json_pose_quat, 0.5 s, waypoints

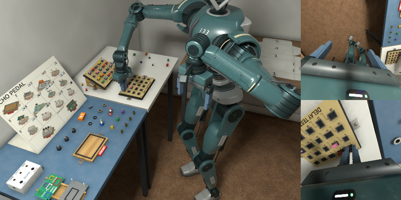R 446 -230 888, 1 0 -100, 81 59 0, 9. L 290 338 1210, 1 0 -100, 43 -90 0, 110. Base. Camera 628 986 1817, -20 -74 -65, -95 30 -4
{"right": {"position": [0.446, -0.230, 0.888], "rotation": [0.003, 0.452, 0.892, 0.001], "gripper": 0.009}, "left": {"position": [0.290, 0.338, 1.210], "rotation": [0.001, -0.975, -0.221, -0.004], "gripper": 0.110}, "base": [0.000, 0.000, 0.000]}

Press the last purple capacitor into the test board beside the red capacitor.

{"right": {"position": [0.446, -0.230, 0.887], "rotation": [0.001, 0.452, 0.892, 0.001], "gripper": 0.000}, "left": {"position": [0.292, 0.338, 1.209], "rotation": [0.002, -0.975, -0.221, -0.002]}}
